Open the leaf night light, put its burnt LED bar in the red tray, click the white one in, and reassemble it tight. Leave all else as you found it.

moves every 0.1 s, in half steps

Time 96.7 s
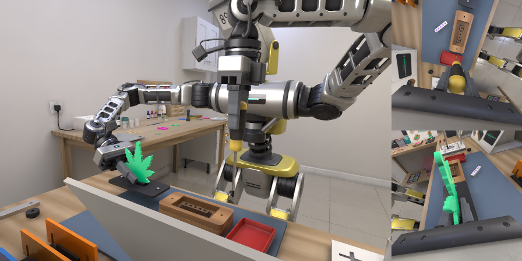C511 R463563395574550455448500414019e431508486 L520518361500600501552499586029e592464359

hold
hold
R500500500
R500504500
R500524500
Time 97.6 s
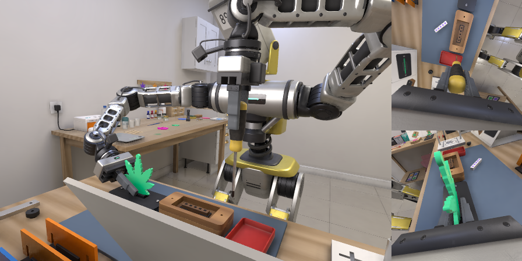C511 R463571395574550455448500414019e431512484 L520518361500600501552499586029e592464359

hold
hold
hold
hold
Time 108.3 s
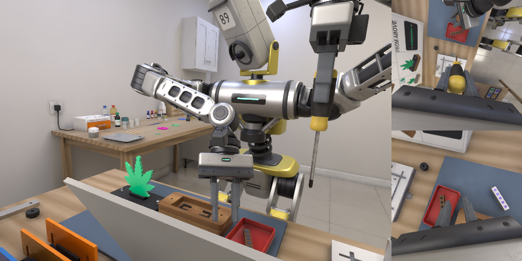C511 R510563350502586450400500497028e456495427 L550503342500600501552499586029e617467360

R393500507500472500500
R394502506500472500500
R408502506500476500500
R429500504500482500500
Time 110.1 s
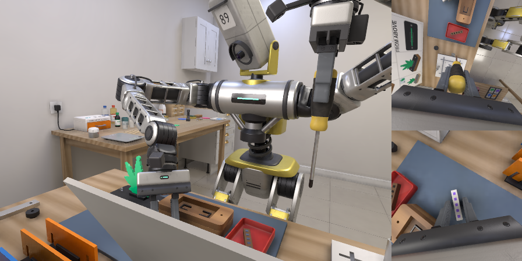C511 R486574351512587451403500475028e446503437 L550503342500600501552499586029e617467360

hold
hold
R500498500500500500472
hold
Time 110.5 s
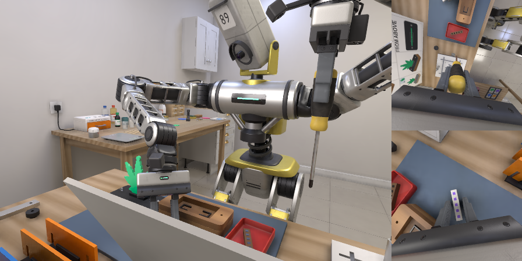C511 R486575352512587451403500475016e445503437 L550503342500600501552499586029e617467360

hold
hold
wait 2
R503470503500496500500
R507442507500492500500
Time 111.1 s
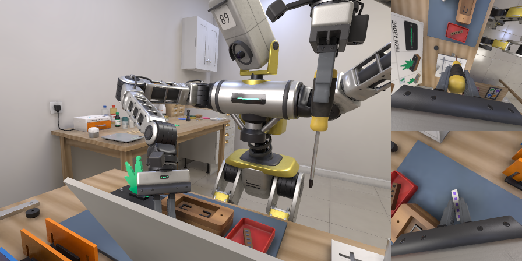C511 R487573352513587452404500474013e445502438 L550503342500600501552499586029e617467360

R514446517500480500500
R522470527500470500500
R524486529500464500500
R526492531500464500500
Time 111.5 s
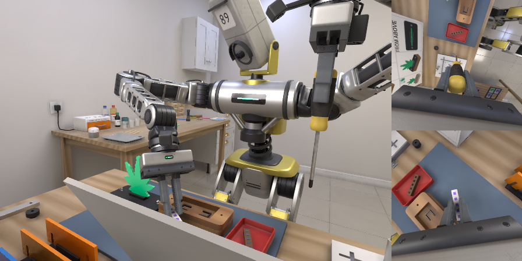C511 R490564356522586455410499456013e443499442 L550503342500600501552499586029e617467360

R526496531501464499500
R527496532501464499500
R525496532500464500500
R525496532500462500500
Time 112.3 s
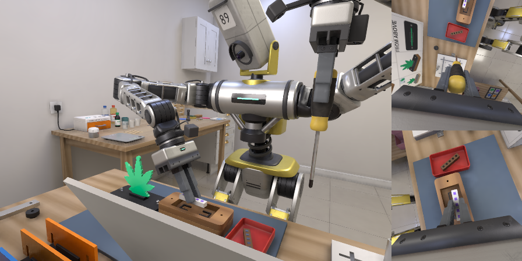C511 R501563370541587471444499417013e440502446 L550503342500600501552499586029e617467360

R507526510
R503522503
R500512500
hold
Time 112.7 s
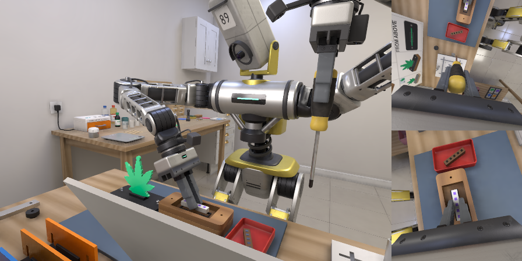C511 R502567371542586473448499415013e440505445 L550503342500600501552499586029e617467360

hold
R501504499500498500500
R501506499500496500500
R500508500
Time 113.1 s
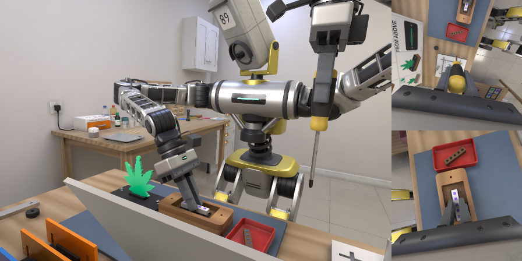C511 R502568371543586474449499414013e440505445 L550503342500600501552499586029e617467360

R499508501
hold
R500504503
R501504501
R503504500
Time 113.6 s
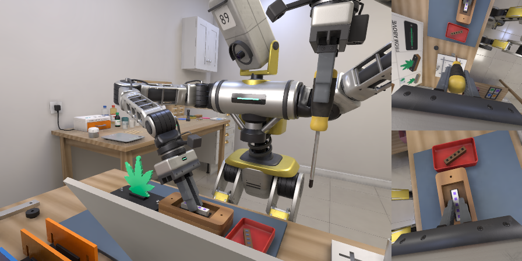C511 R502569371543586474449499414013e440506445 L550503342500600501552499586029e617467360

hold
R501504499
R499504499
hold
R500506500
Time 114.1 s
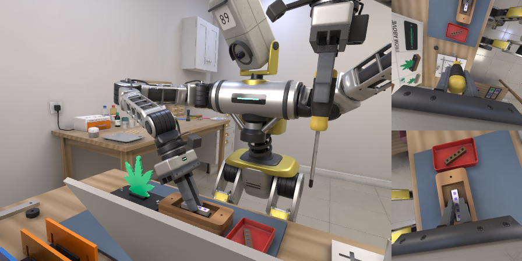C511 R502569371543586474449499414013e440506445 L550503342500600501552499586029e617467360

R500508500
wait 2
R500502500
R499496501
R500494500
R500494500
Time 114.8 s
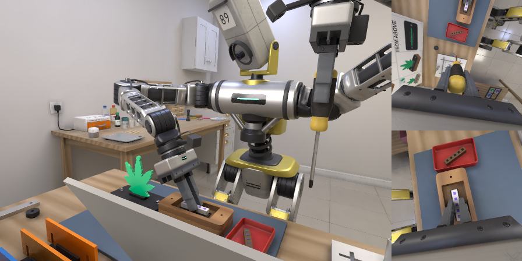C511 R502568371543587474449499414013e440505445 L550503342500600501552499586029e617467360

hold
hold
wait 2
R501504501
R500506503
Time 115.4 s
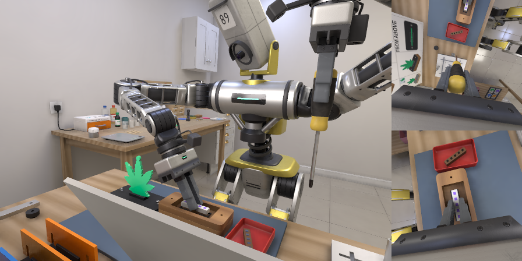C511 R502568371543586474449499414013e440505445 L550503342500600501552499586029e617467360

R500508503
R499506501
R499504499
R501500499
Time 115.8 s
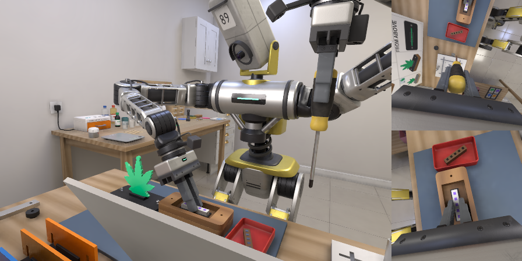C511 R502569371543586474449499414013e440506445 L550503342500600501552499586029e617467360

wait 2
R500500497
R501500499
R503500500
R501500499
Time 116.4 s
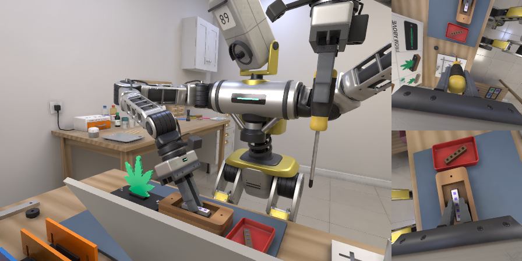C511 R502569371543587474449499414013e440506445 L550503342500600501552499586029e617467360

R500500497
R499502499
R500504500
R499504501500500500500
hold
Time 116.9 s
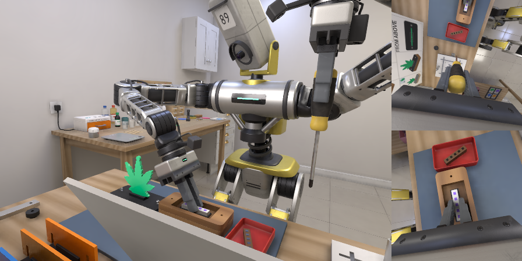C511 R502569371543586474449499414013e440506445 L550503342500600501552499586029e617467360

hold
R499508499
R497512497
R497518497
R497522497
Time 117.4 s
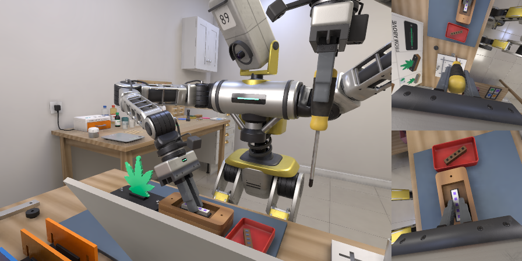C511 R502569371543586474449500414013e440507445 L550503342500600501552499586029e617467360

hold
R497520497
R497512497
R497502497
R497496497
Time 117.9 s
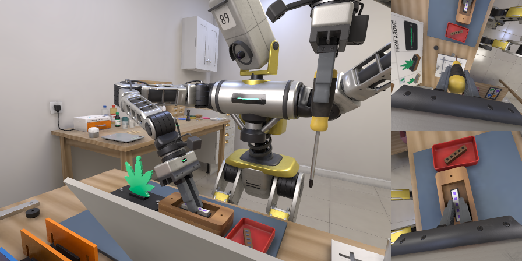C511 R502570371543586474449500414013e440507445 L550503342500600501552499586029e617467360

R497490497
hold
hold
hold
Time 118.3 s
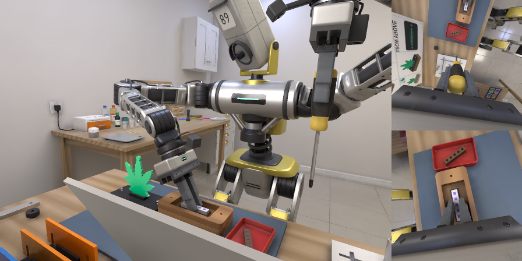C511 R502569371543587474449500414013e440506445 L550503342500600501552499586029e617467360

R500504500
R500508500
R500508500
hold
hold
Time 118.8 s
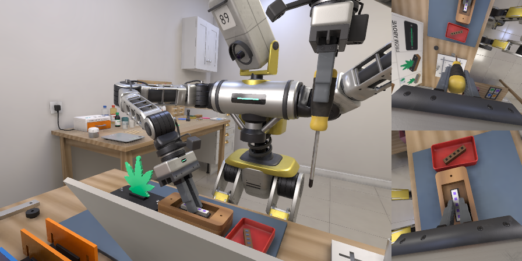C511 R502570371543586474449500414013e440507445 L550503342500600501552499586029e617467360

R500502500500500500513
hold
hold
hold
hold
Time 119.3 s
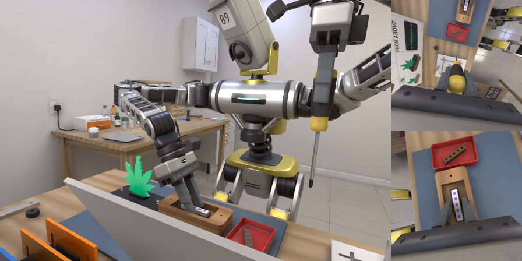C511 R502570371543586474449500414026e440507445 L550503342500600501552499586029e617467360

hold
R499464501
R494430506 L496502501
R475412517 L476512516
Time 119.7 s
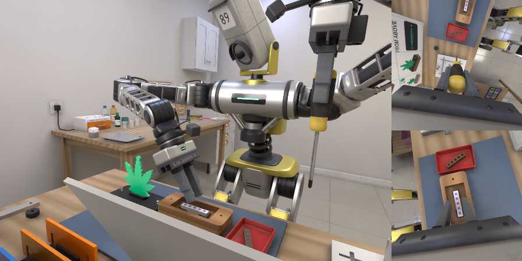C511 R501560372543587474449499414026e440503446 L550504342500600501551499586029e617467360

R452418532 L451524530e467488499
R434424542e474466567 L434532539e453484499
R427434549 L427536544
R419452552 L426540545
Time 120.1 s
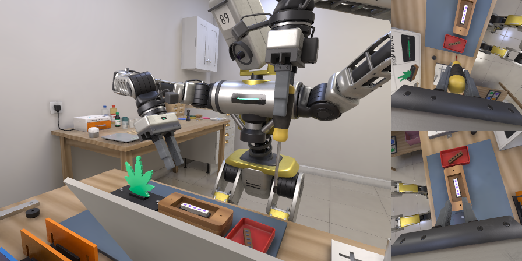C511 R487545381543586474449499414026e435497459 L536511351501600501552499586029e608465359

R413472555 L427538544
R419486549 L434532539
R437494539500502500500 L447526532
R465498522 L469516517
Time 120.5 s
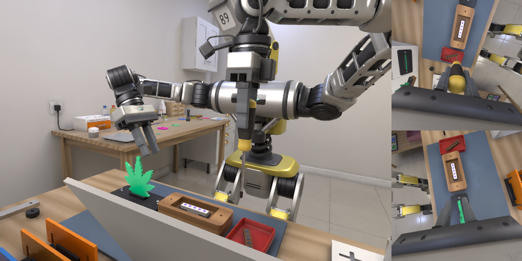C511 R471542390543586473448499414026e431498476 L522518359501600501552499586029e594464359

hold
L500500500
hold
hold
hold
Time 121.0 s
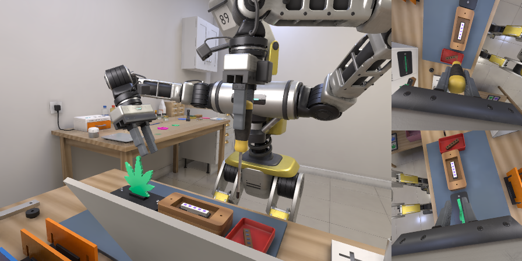C511 R471542390543586473448499414026e431498475 L522518359500600501552499586029e594465358

R487512507496500493530
R473526516491500483500
R462538522487500476500
R464544520484500473500
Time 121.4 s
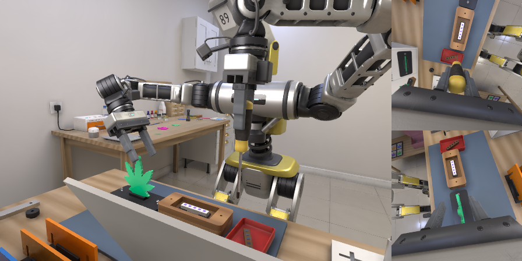C511 R466547393551580469448500414056e430503482 L522518359500600501552499586029e594465358

R469550517483500472500
R478556514483500472500
R485562510483500472500e503534517
R490564504484500473500
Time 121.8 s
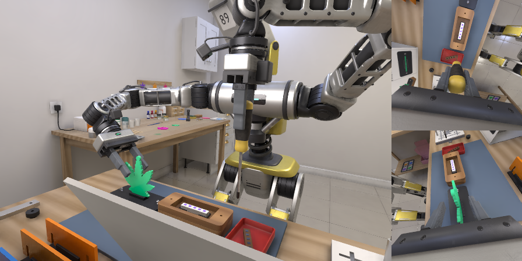C511 R461558396567563460448500414056e431512489 L522518359500600501552499586029e594465358

R497562500486500478500
R506556497487500482500
R513542493493500490500
R515530490
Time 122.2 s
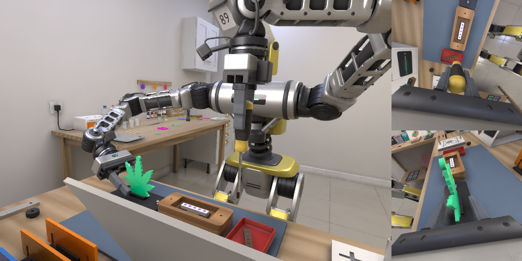C511 R461570396574550455448500414056e432519488 L522518359500600501552499586029e594465358

R513514493
R506506497
R500500500
hold
R500500500500500500460
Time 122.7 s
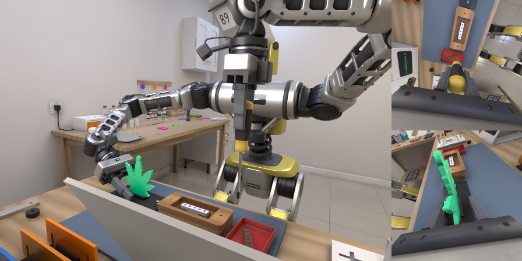C511 R463572395574550455448500414056e432520487 L522518359500600501552499586029e594464358

R500498500500500500460
R500498500500500500460
R500500500500500500477
hold
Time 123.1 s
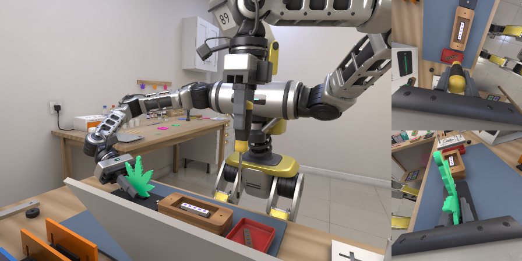C511 R463572395574550455448500414019e432520487 L522518359500600501552499586029e594465359

hold
hold
hold
R500468500
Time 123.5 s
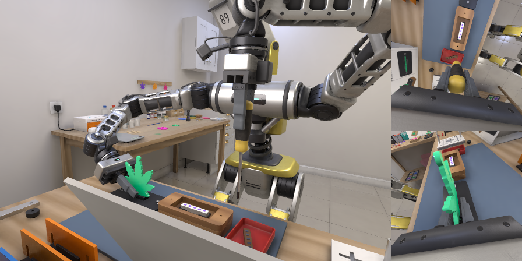C511 R463572395574550455448500414019e432520487 L522518359500600501552499586029e594464358

R504436499
R524428484
R549444470
R569466455
